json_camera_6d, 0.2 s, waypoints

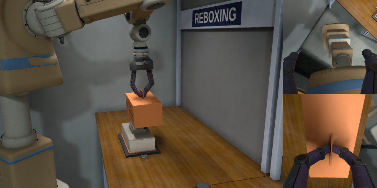R 4 -2 1036, 4 97 24, -98 8 -18, 0, tips 0 -5 146, 0 9 146. L -412 -247 1206, 2 97 23, 80 12 -59, 126, tips 0 75 146, 0 -74 147. Base. Camera 459, -2 -97 -24
{"right": {"position": [0.004, -0.002, 1.036], "rotation": [0.199, 0.226, -0.954, -0.979, 0.085, -0.185], "gripper": 0.000, "thumb": [0.000, -0.005, 0.146], "index": [0.000, 0.009, 0.146]}, "left": {"position": [-0.412, -0.247, 1.206], "rotation": [0.598, -0.201, 0.776, 0.801, 0.124, -0.586], "gripper": 0.126, "thumb": [0.000, 0.075, 0.146], "index": [0.000, -0.074, 0.147]}, "base": [0.000, 0.000, 0.000]}

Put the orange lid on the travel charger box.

{"right": {"position": [-0.018, 0.020, 1.045], "rotation": [0.219, 0.223, -0.950, -0.975, 0.075, -0.207], "gripper": 0.001, "thumb": [0.000, 0.006, 0.140], "index": [0.000, -0.008, 0.138]}, "left": {"position": [-0.412, -0.247, 1.206], "rotation": [0.598, -0.201, 0.776, 0.801, 0.124, -0.586], "gripper": 0.126, "thumb": [0.000, 0.075, 0.146], "index": [0.000, -0.074, 0.147]}, "base": [0.000, 0.000, 0.000]}
